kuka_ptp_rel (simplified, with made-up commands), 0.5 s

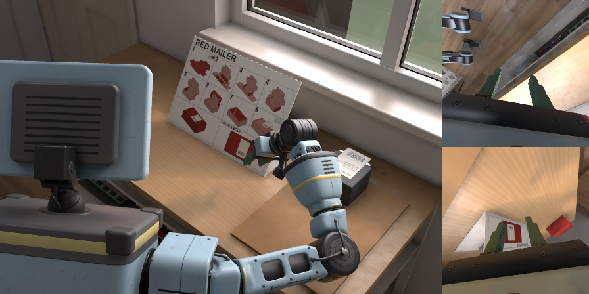R joints 96 61 -35 96 97 -85 8, 585 -338 98, 32 52 -79, -43 83 37, 39. L joints 121 26 -57 102 92 -115 -17, 503 105 123, 0 -10 -100, 100 -3 0, 54. Torso joints 238. Base. Camera -451 -392 1009, 76 11 -64, 14 -99 0

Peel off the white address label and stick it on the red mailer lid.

L: PTP_REL {A1 -0.01, A2 0.02, A3 0.00, A4 -0.02, A5 -0.01, A6 0.01, A7 -0.05}
SET_base({forward -32.5, left -72.8, turn_left 4.31})
